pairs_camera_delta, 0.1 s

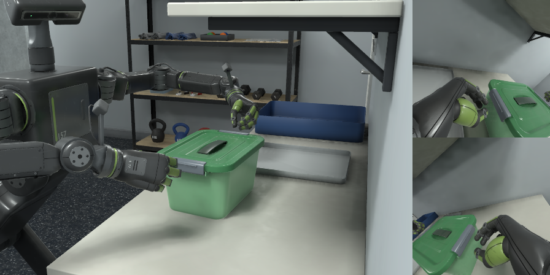R -89 70 960, 29 22 93, 95 9 -31, 11, tips 13 33 124, 25 60 126, 6 58 125, -9 40 65, -21 38 58. L 97 -40 1330, -39 68 -62, -89 -12 43, 4, tips 15 -38 124, 24 -56 125, 6 -57 125, -10 -40 64, -21 -40 57. Base. Camera 487, 0 -96 -28

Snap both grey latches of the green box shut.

R: position x=-43 y=-10 z=-19 rotation rx=-5.6 ry=-0.7 rz=+1.7 grip=+12 thumb thumb_x=+1 thumb_y=-9 thumb_z=+0 index index_x=-1 index_y=+9 index_z=+0 middle middle_x=+0 middle_y=+10 middle_z=+0 ring ring_x=+0 ring_y=+0 ring_z=+0 little little_x=+0 little_y=+0 little_z=+0 | L: position x=-13 y=-26 z=+37 rotation rx=+5.0 ry=+0.6 rz=-2.4 grip=+14 thumb thumb_x=+0 thumb_y=+11 thumb_z=+1 index index_x=+0 index_y=-10 index_z=+0 middle middle_x=+0 middle_y=-9 middle_z=+1 ring ring_x=+0 ring_y=+0 ring_z=+2 little little_x=+0 little_y=+0 little_z=+2 | base forward=+0 left=+0 turn_left=+0.0
